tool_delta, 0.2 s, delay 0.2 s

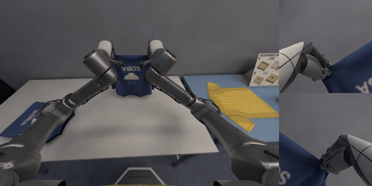R 64 258 562, -5 72 69, -5 -69 72, 0, tips 17 41 135, 26 55 136, 6 59 137, -11 52 132. L -159 258 556, -4 72 69, 5 69 -72, 0, tips 17 -43 134, 25 -58 136, 7 -60 136, -12 -52 132. Base. Head 0 46. Camera 645, 0 72 69, 100 0 0

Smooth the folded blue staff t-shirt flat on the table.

R500512483497500500499t506540478i493475488m500485492r500501500 L499488484503500500500t505461479i495525488m498513493r500500500 B500500500 E500500
